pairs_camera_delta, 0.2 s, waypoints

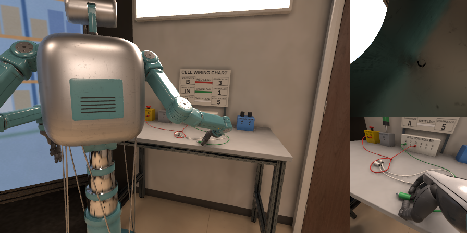R 156 162 1124, -56 77 30, 25 -19 95, 12, tips 18 28 106, 18 66 107, 6 43 74. L -567 191 900, 30 88 -38, 27 -46 -85, 96, tips 15 12 123, 21 -106 124, 4 -106 125. Base. Camera 1228, 3 -98 -20

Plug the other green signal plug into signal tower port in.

R: position x=-1 y=+3 z=+0 rotation rx=-0.2 ry=+0.0 rz=+0.1 grip=-3 thumb thumb_x=+0 thumb_y=+4 thumb_z=+0 index index_x=+0 index_y=-3 index_z=+0 middle middle_x=+0 middle_y=+0 middle_z=+0 | L: position x=+0 y=+0 z=+0 | base forward=+0 left=+0 turn_left=+0.0
